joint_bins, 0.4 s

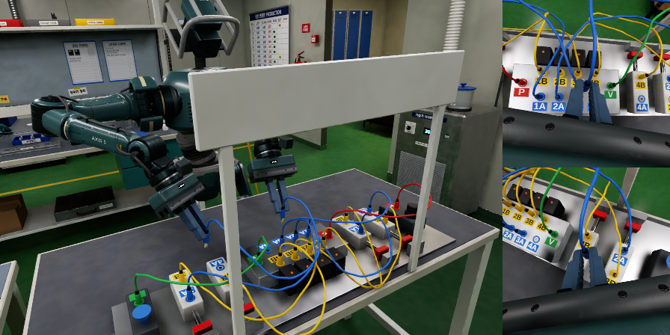R joints 100 53 -109 94 91 -43 7, 590 -221 160, 48 33 -81, 57 -82 0, 10. L joints 97 11 -103 84 62 -64 73, 591 -25 164, 59 -10 -80, -17 -99 0, 10. Torso joints 379. Base. Camera 1161 -384 530, -83 42 -36, 46 89 -4

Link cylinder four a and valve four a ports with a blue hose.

107 129 115 146 59 178 184 1 108 114 112 134 69 133 178 1 129 128 128 128
